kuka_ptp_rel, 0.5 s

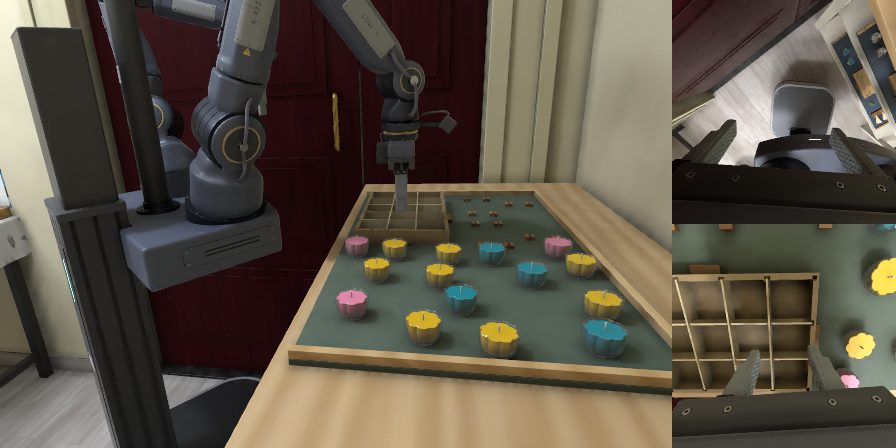R joints 6 11 -26 121 -19 40 28, 318 -381 934, 1 0 -100, -72 -70 -1, 55. L joints -32 -2 -7 117 -19 75 32, 307 163 1097, 0 0 -100, 0 -100 0, 110. Torso joints 536. Base. Camera -286 -938 1166, 59 74 -32, 77 -63 -5

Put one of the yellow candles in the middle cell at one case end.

R: PTP_REL {A1 15.03, A2 -4.16, A3 -3.66, A4 3.64, A5 2.68, A6 -5.19, A7 -41.94}
